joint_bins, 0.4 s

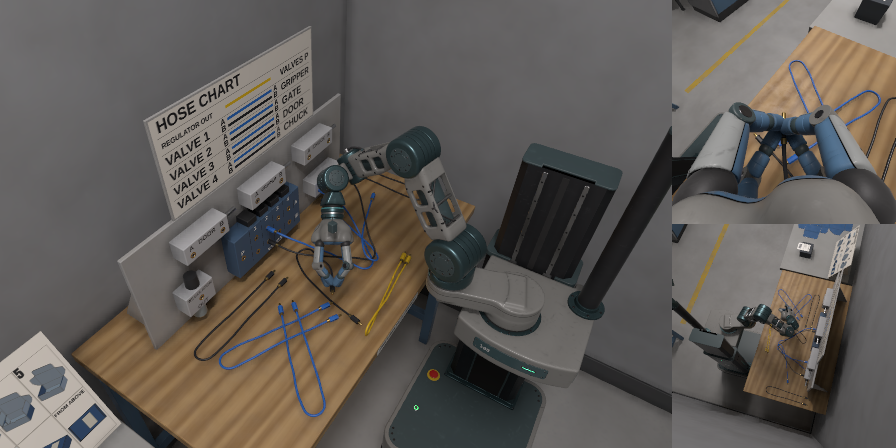R joints 74 28 29 108 -75 57 62, 265 -407 162, 62 40 -68, -3 -85 -52, 10, tips 0 -11 151, 5 0 149, 0 17 154, -18 0 154. Torso joints 580. Base. Camera 967 29 1146, -62 -38 -69, -53 85 1

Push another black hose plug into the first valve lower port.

121 142 103 148 141 97 152 0 128 130 129 128 128 128 128 126 128 129 128 128 128 128 128 128
